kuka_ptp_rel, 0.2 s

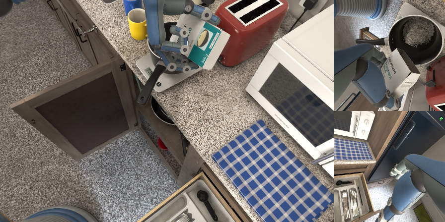R joints 137 5 65 104 94 64 -84, 590 111 700, 0 0 -100, 100 0 0, 154, tips 26 -17 196, 37 167 199, 7 168 200, -22 168 194. L joints 142 98 60 90 109 79 19, 606 761 682, 92 0 -39, 31 60 74, 109, tips 26 -5 198, 42 -140 200, 11 -140 200, -18 -68 90. Torso joints 322. Camera 571 256 1237, -4 43 -90, 99 15 3

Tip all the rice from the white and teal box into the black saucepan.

L: PTP_REL {A1 -1.03, A2 -4.68, A3 -1.34, A4 0.70, A5 -3.82, A6 1.79, A7 4.04}
L: GRIP(94.3)
